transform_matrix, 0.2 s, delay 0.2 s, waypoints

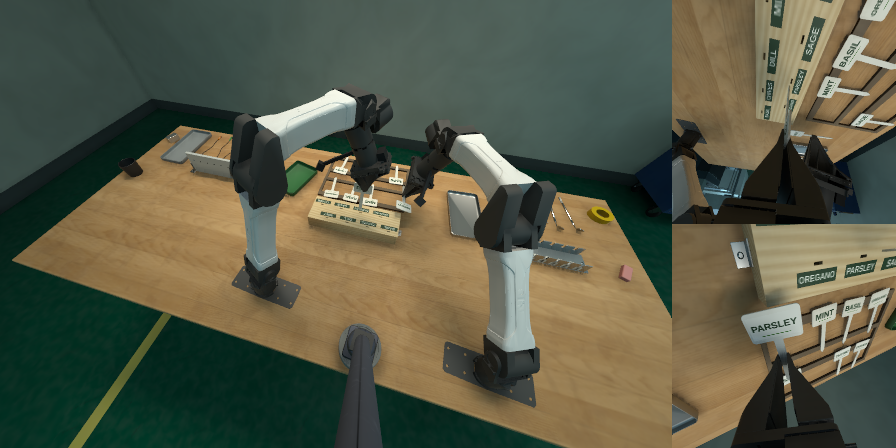R 484 -11 79, 17 38 -91, -17 92 35, 9. L 381 114 163, 3 -42 -91, 100 7 0, 1. Camera -92 26 636, 55 21 -81, 35 -94 0
right matrix: -0.971 -0.170 0.166 0.484 -0.096 0.919 0.381 -0.011 -0.217 0.354 -0.910 0.079; gripper: 0.009
left matrix: -0.070 0.997 0.027 0.381 0.903 0.074 -0.422 0.114 -0.423 -0.005 -0.906 0.163; gripper: 0.001

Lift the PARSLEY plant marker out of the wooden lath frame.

right matrix: -0.995 0.076 -0.059 0.421 0.034 0.853 0.520 0.011 0.089 0.516 -0.852 0.098; gripper: 0.006
left matrix: -0.069 0.997 0.031 0.342 0.903 0.076 -0.422 0.145 -0.423 -0.002 -0.906 0.173; gripper: 0.000
